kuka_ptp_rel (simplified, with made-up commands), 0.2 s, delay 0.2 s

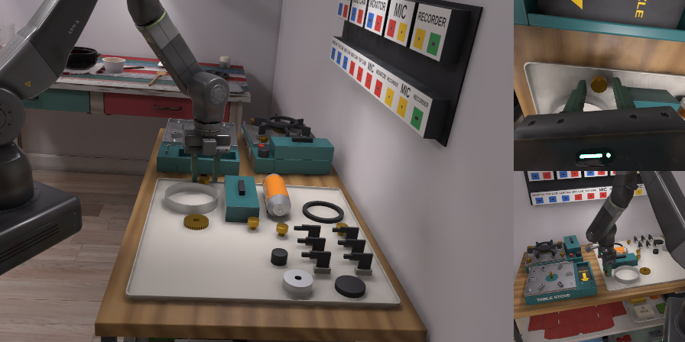R joints 24 47 95 0 38 -65, 457 -252 30, 0 0 -100, 65 -76 0, 41. Torso joints 439. Base. Camera -517 -817 532, 85 37 -39, 43 -90 10

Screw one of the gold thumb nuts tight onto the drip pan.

GRIP(1.2)
